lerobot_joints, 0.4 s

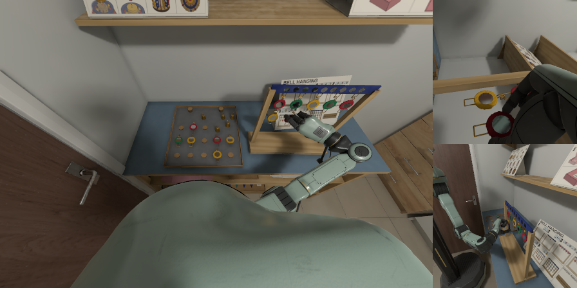R joints 81 36 75 98 -104 -114, 415 -499 1048, 92 -6 -38, 28 78 57, 28, tips 19 23 148, 19 87 150, 8 54 76, -14 51 68. Torso joints 583. Base. Camera 96 -23 1550, 51 -18 -84, -33 -94 0
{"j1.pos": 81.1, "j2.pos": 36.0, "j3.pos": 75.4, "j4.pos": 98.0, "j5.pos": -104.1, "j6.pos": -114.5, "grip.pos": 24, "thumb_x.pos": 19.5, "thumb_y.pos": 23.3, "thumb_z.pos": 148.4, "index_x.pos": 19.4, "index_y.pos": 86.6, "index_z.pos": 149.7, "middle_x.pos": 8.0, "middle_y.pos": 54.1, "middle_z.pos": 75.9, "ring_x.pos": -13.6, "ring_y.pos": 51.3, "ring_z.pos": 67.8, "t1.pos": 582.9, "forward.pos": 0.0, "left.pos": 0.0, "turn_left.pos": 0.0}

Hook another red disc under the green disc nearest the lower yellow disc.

{"j1.pos": 80.6, "j2.pos": 36.5, "j3.pos": 74.7, "j4.pos": 97.3, "j5.pos": -103.7, "j6.pos": -115.2, "grip.pos": 11, "thumb_x.pos": 19.9, "thumb_y.pos": 34.3, "thumb_z.pos": 146.8, "index_x.pos": 20.8, "index_y.pos": 75.8, "index_z.pos": 147.8, "middle_x.pos": 8.1, "middle_y.pos": 53.3, "middle_z.pos": 76.5, "ring_x.pos": -13.6, "ring_y.pos": 50.9, "ring_z.pos": 68.0, "t1.pos": 582.9, "forward.pos": 0.0, "left.pos": 0.0, "turn_left.pos": 0.0}
